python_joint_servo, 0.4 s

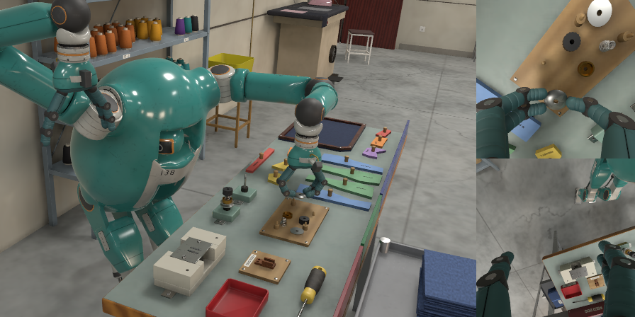R joints 79 139 -26 112 -44 105 109, 285 -419 1126, 0 0 -100, 0 100 0, 126, tips 0 -75 146, 12 74 147, -12 74 147. L joints 111 50 -69 94 -87 94 -54, 527 80 892, 1 0 -100, -55 -84 0, 26, tips 0 23 130, 12 -19 131, -12 -20 131. Torso joints 381. Base. Camera 1158 -962 1495, -58 71 -39, 76 65 6
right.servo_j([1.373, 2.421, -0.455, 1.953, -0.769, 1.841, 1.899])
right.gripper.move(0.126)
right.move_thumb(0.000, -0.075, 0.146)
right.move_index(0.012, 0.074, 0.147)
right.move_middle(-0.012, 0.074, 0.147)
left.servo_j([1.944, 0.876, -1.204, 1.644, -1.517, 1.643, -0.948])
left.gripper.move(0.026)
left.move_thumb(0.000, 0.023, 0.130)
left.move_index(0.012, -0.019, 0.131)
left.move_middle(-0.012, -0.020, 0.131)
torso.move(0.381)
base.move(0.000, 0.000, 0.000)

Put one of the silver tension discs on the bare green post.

right.servo_j([1.373, 2.421, -0.456, 1.954, -0.770, 1.840, 1.900])
left.servo_j([2.000, 0.890, -1.161, 1.781, -1.444, 1.693, -1.067])
left.gripper.move(0.011)
left.move_thumb(0.000, 0.017, 0.127)
left.move_index(0.012, -0.014, 0.129)
left.move_middle(-0.012, -0.015, 0.129)
